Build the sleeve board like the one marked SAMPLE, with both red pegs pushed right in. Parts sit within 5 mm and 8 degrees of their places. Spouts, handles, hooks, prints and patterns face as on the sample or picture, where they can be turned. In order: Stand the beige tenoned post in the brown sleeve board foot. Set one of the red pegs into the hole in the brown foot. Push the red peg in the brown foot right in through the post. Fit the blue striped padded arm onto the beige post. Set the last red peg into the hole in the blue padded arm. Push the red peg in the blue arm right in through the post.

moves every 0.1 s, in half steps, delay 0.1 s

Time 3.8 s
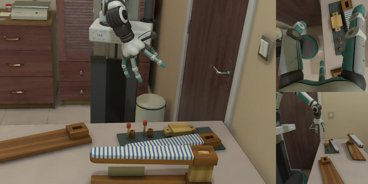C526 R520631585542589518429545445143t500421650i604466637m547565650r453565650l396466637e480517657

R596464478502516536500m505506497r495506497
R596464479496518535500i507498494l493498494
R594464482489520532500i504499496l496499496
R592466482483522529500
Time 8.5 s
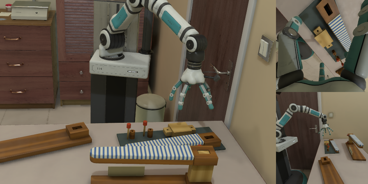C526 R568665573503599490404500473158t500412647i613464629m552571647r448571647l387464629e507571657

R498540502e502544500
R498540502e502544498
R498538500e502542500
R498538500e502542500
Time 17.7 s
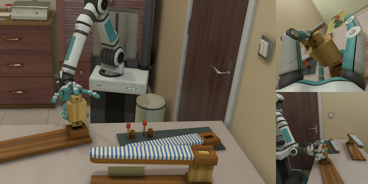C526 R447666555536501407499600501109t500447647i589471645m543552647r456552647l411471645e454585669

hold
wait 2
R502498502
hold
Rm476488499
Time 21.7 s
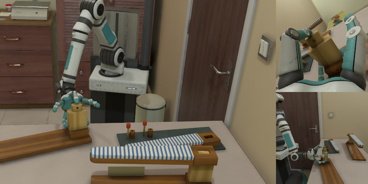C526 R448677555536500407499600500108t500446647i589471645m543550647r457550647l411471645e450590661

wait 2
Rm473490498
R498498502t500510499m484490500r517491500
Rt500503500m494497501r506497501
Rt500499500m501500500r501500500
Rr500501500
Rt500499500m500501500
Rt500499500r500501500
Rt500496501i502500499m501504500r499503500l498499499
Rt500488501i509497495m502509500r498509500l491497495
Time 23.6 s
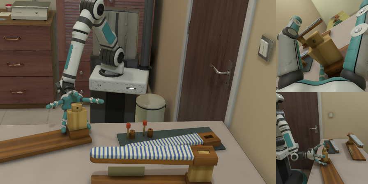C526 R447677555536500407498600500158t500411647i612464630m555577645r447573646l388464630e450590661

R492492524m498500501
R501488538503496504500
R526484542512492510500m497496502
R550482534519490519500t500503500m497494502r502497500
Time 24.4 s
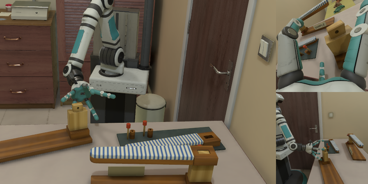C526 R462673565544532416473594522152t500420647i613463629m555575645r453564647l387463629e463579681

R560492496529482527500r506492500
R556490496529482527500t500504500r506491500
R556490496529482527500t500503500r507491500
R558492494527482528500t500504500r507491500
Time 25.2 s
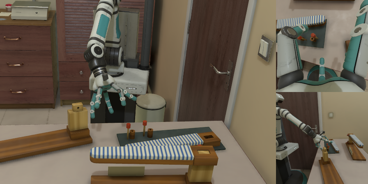C526 R488673563537579451431558543124t500433647i613463629m553573646r469543647l387463629e471578685

R556496496529484529500t500504500r507490500
R556496496529484529500t500505500r507490500
R558496494529482529500t500506500r507490500
R558498494527482530500t500506500r507491500
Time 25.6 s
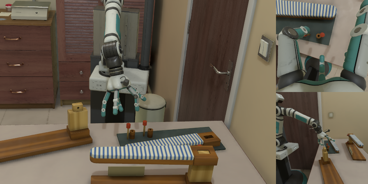C526 R500672562522594475415531543111t500438647i613463629m553573647r477531647l387463629e476581674

R558498494527484530500t500506500r507491500
R560500496527484528500t500505500r507491500
R568506494524486524500t500505500r503495500
R570510494519490519500t500507500r503495500
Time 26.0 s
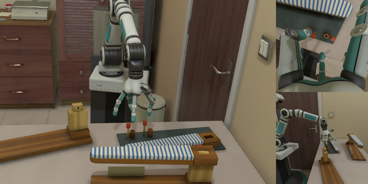C526 R513673561503600496407504536098t500445647i613463629m553573647r485522647l387463629e485588659

R548518498510494510500t500509500
R521524503t500511500
R503516504t500511499
R498504502500500498500t500511499
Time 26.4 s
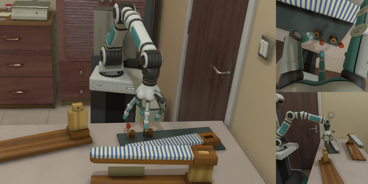C526 R520678561498600501406498534088t500457647i613463629m553573647r486519647l387463629e489592655

Rt500511500
Rt500511500
Rt500511500
Rt500502499m498497501r502498499
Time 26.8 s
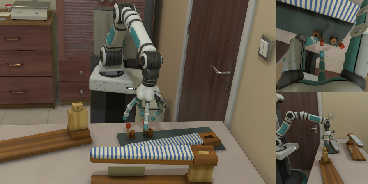C526 R520678561498600501406498534079t500470647i613463629m553573647r486519647l387463629e489592654

Rt500508496i498501502m492489503r506492495l502501502
Rt500502501i500500499m499498500r500500499l500500499
Ri501500499m499498499r498502501l499500499
Rt500501502m499498498r497504502
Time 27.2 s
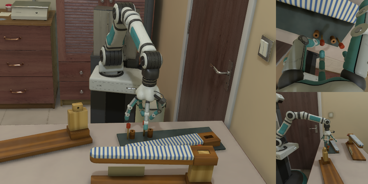C526 R520678561498600501406498534070t500475647i612464630m549568648r488516645l388464630e489592654

Rm496494499l499500499
Rm495492499
Rm494492500
Rm494492500
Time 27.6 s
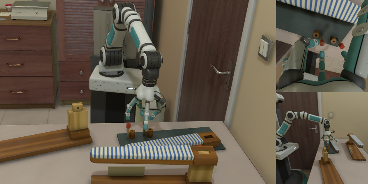C526 R520678561498600501406498534063t500477647i613463629m543559647r487518646l388464629e489592654

Rm493491500
Rm493491500
Rm493491500
Rm493491500
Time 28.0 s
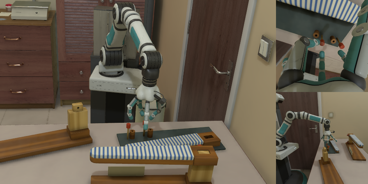C526 R520678561498600501406498534055t500477647i613463629m536550647r487518646l387464629e489592654

Rm493491500
R496502503m493490500
R496512503m493490500
R498520502502500500500m493490500
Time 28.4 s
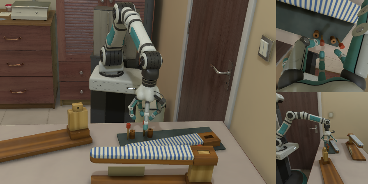C526 R520679561498600501406498534045t500477647i613463629m527537647r487518646l387464629e489592654

R498524502m493491500
R498524502m493491500
R498520502m493491500
R498514502m493490500
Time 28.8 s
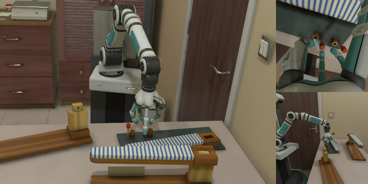C526 R520685561498600502406498534036t500477647i613463629m519526647r487518646l387464629e490593653

R498506502t500506497i498500501m498496498r503496498l501500501
Rt500500499i499500500m499498499r500501500l499500500
Rt500500501m499498500r500500501
Rt500501502i501500499r501498501
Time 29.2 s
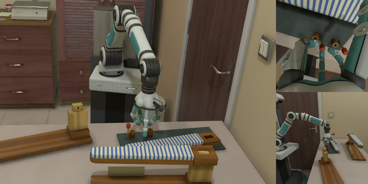C526 R520686561498600502406498534030t500479646i612464629m516521646r487518646l387463629e490594653

Rt500503501m498497501
Rt500505500m497496500r503496500
Rt500506500m497496500r503496500
Rt500505500m497495500r503496500
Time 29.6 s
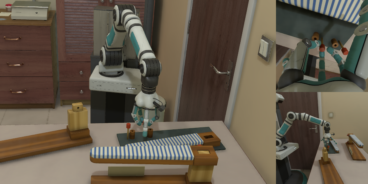C526 R520686561498600502406498534021t500484647i613464629m513517647r490514647l387463629e490594653

Rt500506500m497495500r503496500
Rt500501500m496495500r500499500
Rt500500499m496495499
Rt500506497m498497498r503495497l501500501
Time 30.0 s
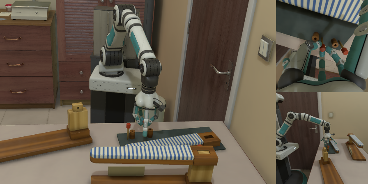C526 R520686561498600502406498534015t500485648i613464629m510513648r490513648l387464629e490594653

Rt500511494i498500502m497496496r506492495l504501504
Rt500512494i495501504m497496496l506502505
Rt500510495i494502505m496494496l507502506
Ri494502505l506502505
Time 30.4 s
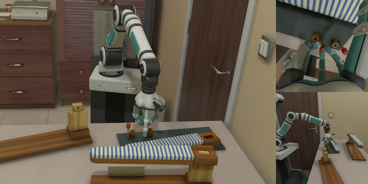C526 R520686561498600502406498534014t500487647i610464631m510513647r491513647l391465633e490594653

Ri494502505l506502505
R498490502i494502504l506502505
R498478502i494502504l506502504
R498466502i494502504l503501502
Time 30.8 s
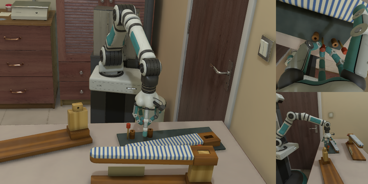C526 R520684561498600502406498534014t500487647i601467637m510513646r491513647l399467639e490593653

R498458502
R498458500i495502503l503501502
R498468502i495502503
R498482502
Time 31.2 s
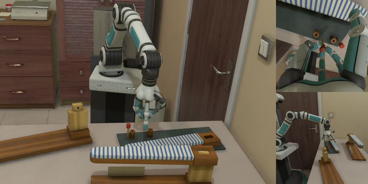C526 R520676561498600502406498534014t500487647i596469641m510513646r491513647l402468641e489592655

R498492502t500509496i496501502r505491496
Ri496501502
hold
Rt500509495i497501502r505491495l501500500
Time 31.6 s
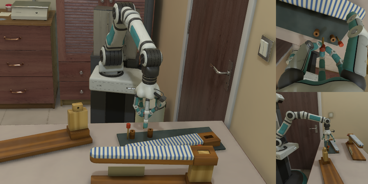C526 R520675561498600502406498534013t500487647i591470643m510513646r492512648l403469642e489592655

R498492502
R498482502t500510494m495494496r505491494l501500501e502486500
R498468502l503501502e502470498
R498456502l502501501e502460498
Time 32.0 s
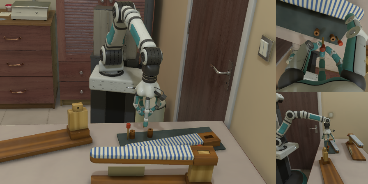C526 R520673561498600502406498534013t500487647i590471645m510513646r492512647l404469642e489591655

R498450502l498499499e502458500
R498446500r505490494l499500499e500458500
R498448502t500510494e502460500
R498458502t500511494r506490494l497499498e502462498
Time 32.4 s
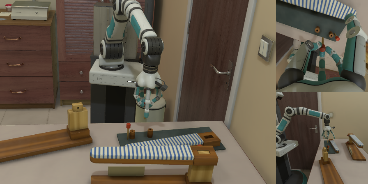C526 R520662561498600502406498534013t500487647i589471645m510513646r491512647l405469643e489581655

R498460502e502462498
R498460502e502460498
R498454502e502458500
R498456502e502458498
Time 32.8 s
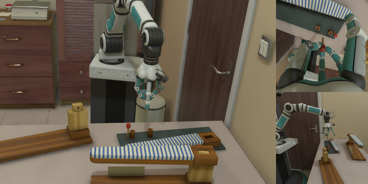C526 R520652561498600502406498534013t500487647i589471645m510513646r491512647l401468640e489570655

R496456503m494493496e502458498
R496456503e502458498
R498454502t500512494r506489494e502458500
R498456502e502460498
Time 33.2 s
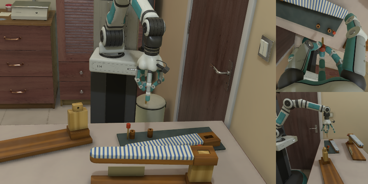C526 R520644561498600502406498534013t500487647i589471645m510513647r491512647l400468640e489563655

R498464502t500512493e502462498
R498478502e501470496
hold
hold
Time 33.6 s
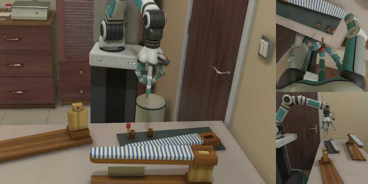C526 R520638561498600502406498534013t500488647i589471645m509513647r491512647l400468640e489554655

hold
hold
hold
R481488507
R462480513498502498500
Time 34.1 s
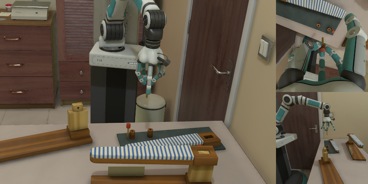C526 R520638561498600502406498534013t500488647i589471645m509513647r491512647l400468640e488554655

R439476521493504493500
R418476528487508486500m495492495r507489493
R404476533482514479500
R398478534477518472500
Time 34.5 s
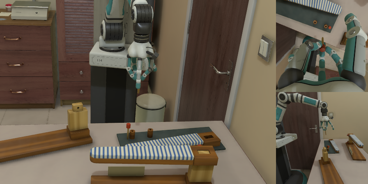C526 R505633565506600495408507538013t500488647i589471645m510513647r491512647l400468640e479545668

R396488534475518470500
R397502536475518470500
R400522533475520470500
R404536533475520470500
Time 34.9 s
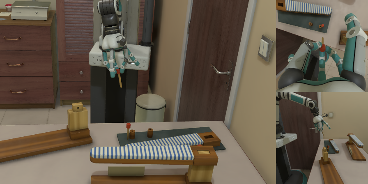C526 R484632572526593474419536546013t500487647i589471645m510513647r491512647l400468640e471540686

R410550532475518470500
R418562528475518470500
R423570525475520470500
R427576525475520470500
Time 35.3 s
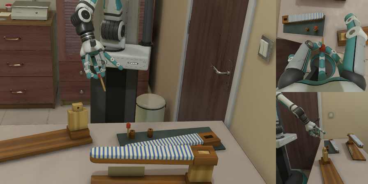C526 R465644578541578452437562547013t500487647i589471645m510513647r491512647l400468640e467540687

R433580524475518470500
R437582521473518470500
R438582519473520470500
R440582518473520472500
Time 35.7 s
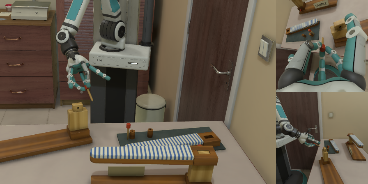C526 R451661582548556433461583541013t500487647i589471645m510513647r491512647l400468640e452546673

R444582516475518474500
R448582515478516475500
R453578508482512481500
R461576499490508488500
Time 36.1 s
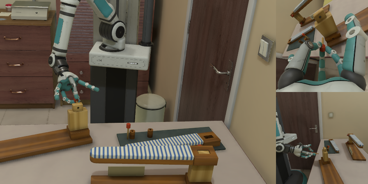C526 R440677584548536420481593530013t500487647i589471645m510513647r491512647l400468640e434559661

R478560490495504495500
R499536480
R509514482
hold
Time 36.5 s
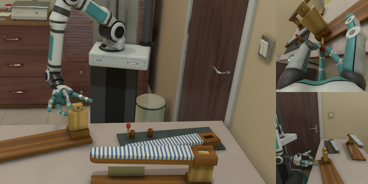C526 R435690581547528416487596526013t500487647i589471645m510513647r491512647l400468640e424574652

hold
hold
hold
hold
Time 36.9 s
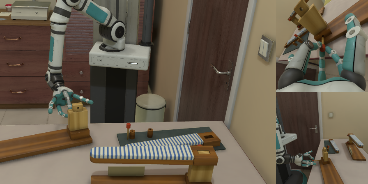C526 R436690581546529416487596526013t500487647i589471645m510513647r491512647l400468640e424574652

R502500502
hold
R502498502t499511494m494493496r507488493
hold
hold
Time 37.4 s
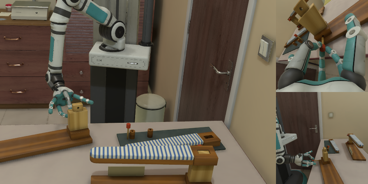C526 R436691581546529416487596526013t500487647i589471645m510513647r491512647l400468640e424574652

R500498500
R502500498
R503500495
R505500495502502500500
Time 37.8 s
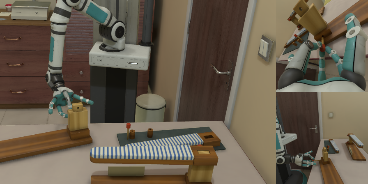C526 R436691580546529416487596526013t500487647i589471645m510513647r491512647l400468640e424574651

R505502493
R507502493
R505502493
R505500493
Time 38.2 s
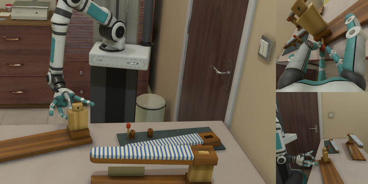C526 R437691578546530416488596527013t500487647i589471645m510513647r491512647l400468640e425574650

R505500491
R505502493500498502500
R501506496502496502500
R498508498504494501500
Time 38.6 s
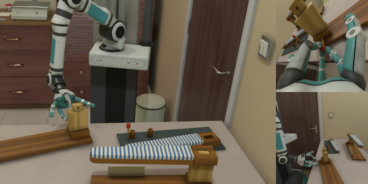C526 R438692577547530417486595527013t500487647i589471645m510513647r491512647l400468640e426575649

R495508497504492501500
R495508497502492502500
R497508496502492502500
R497508494505490503500t499510495m494491495r507487492
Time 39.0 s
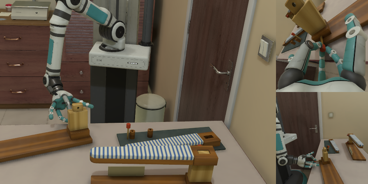C526 R437694576551532420484595528013t500488646i589471645m509514647r491513648l400468640e424577648

R499508494505490503500
R499506494502490502500
R501506494502492502500t499509495m494490493r508487491
R503504493t499509496
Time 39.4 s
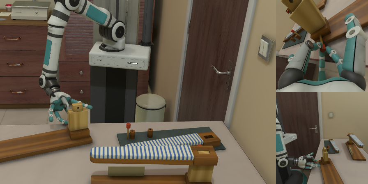C526 R436696575556534425481594529014t500489646i589471645m510515648r491513648l400468640e424578648

R505502495502498502500t499508496r509486491
Rt499507496m493489493
R504502497503500504500t499507496r509486490
Rt499507497
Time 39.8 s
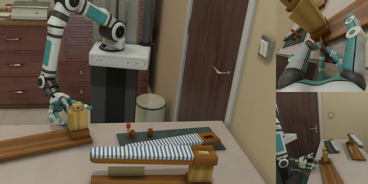C526 R436696575556535425480593529014t500489645i589471645m510515648r491514648l400468640e424578648

R504500499502500502500t499507497
Rt499507497
R500498502500500500500t499507497
Rt499507497r510486490
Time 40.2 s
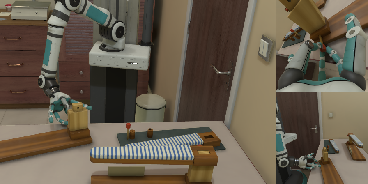C526 R436696575556535425480594529014t500489646i589471645m510515648r491513648l400468640e424578648

Rt499507497m492489493
Rt499507497
R500498502500500500500t499507497
Rt499507497
Rt499508496
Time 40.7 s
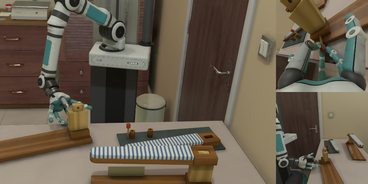C526 R436695575556535425481594529014t500488646i589471645m510515647r491513648l400468640e424578648

Rt499508496
Rt499507497m492490493r510487491
Rt499503499m496495497r505494496
Rt500499500m501500500r499500500
hold
Rt500499500m500500499r500500499
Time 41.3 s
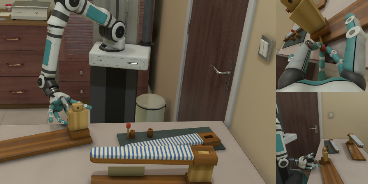C526 R436696575556535425481594529016t500488647i589471645m511515648r490514648l400468640e424578648

Rt500499500m500501499r500500499
Rt500498500r499501500
Rt500494500i503499499m503504500r497504500l498499499
Rt500489500i512496493m504505500r496505499l494498495
Rt500492500i516495491m503504500r497504499l492497493
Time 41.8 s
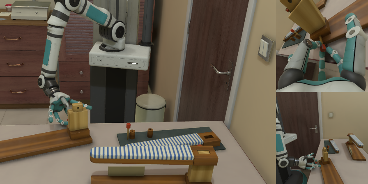C526 R436696575556535425480594529026t500481647i593470643m513519647r487517648l399467639e424578648

Rt500496500i515495490m501501499r499502499l493498495
Ri511496491m499499499
Ri504499496m499498500r500499500l491497492
R499498506502498502500i504499497l495498495
